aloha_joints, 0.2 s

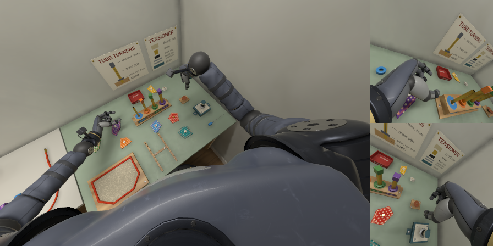R joints 28 25 -27 114 17 -94 33, 540 -175 1013, 0 0 -100, 100 0 0, 20, tips 15 23 124, 15 71 126, 6 43 74, -10 40 66, -22 39 59. L joints 15 51 -50 84 52 10 75, 557 236 886, 38 -85 -38, -91 -41 1, 29, tips 15 -16 124, 15 -78 125, 6 -43 74, -10 -40 66, -22 -39 59. Torso joints 810. Base. Camera 108 -20 1499, 41 -15 -90, -33 -94 0
[0.268, 0.894, -0.880, 1.473, 0.916, 0.179, 1.306, 0.30, 0.015, -0.016, 0.124, 0.015, -0.078, 0.125, 0.006, -0.043, 0.074, -0.010, -0.040, 0.066, -0.022, -0.039, 0.059, 0.480, 0.431, -0.469, 1.994, 0.297, -1.637, 0.580, 0.21, 0.015, 0.023, 0.124, 0.015, 0.071, 0.126, 0.006, 0.043, 0.074, -0.010, 0.040, 0.066, -0.022, 0.039, 0.059, 0.810, 0.000, 0.000, 0.000]

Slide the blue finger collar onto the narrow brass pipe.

[0.362, 0.971, -0.965, 1.462, 0.884, 0.082, 1.314, 0.25, 0.015, -0.019, 0.124, 0.015, -0.072, 0.125, 0.006, -0.044, 0.074, -0.010, -0.041, 0.066, -0.021, -0.039, 0.060, 0.480, 0.431, -0.469, 1.993, 0.297, -1.637, 0.580, 0.21, 0.016, 0.022, 0.124, 0.015, 0.071, 0.126, 0.006, 0.044, 0.074, -0.010, 0.040, 0.066, -0.021, 0.039, 0.059, 0.810, 0.000, 0.000, -0.001]
